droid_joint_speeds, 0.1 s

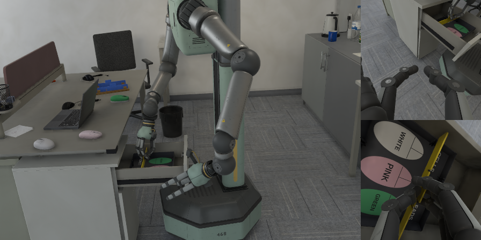R joints 11 12 -69 86 -12 -55 62, 335 113 78, 24 31 -92, 89 31 34, 0, tips 0 -7 145, 23 -7 141, 0 10 148, -23 -4 142. L joints -49 61 5 65 -38 56 91, 209 538 172, 53 -63 -57, -77 -64 0, 9, tips 0 15 145, 23 -102 129, 0 -12 147, -23 -101 131. Torso joints 656. Base. Camera 358 1745 912, -12 -92 -38, -99 15 -6

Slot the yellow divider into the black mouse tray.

[0.00, 0.00, -0.01, -0.05, 0.02, 0.05, -0.01, 1.00, 0.000, 0.000, 0.000, 0.000, 0.000, 0.000, 0.000, 0.000, 0.000, 0.000, 0.000, 0.000, 0.00, 0.00, 0.00, 0.00, 0.00, 0.00, 0.00, 0.92, 0.000, 0.000, 0.000, 0.000, 0.000, 0.000, 0.000, 0.000, 0.000, 0.000, 0.000, 0.000, 0.000, 0.000, 0.000, 0.00]
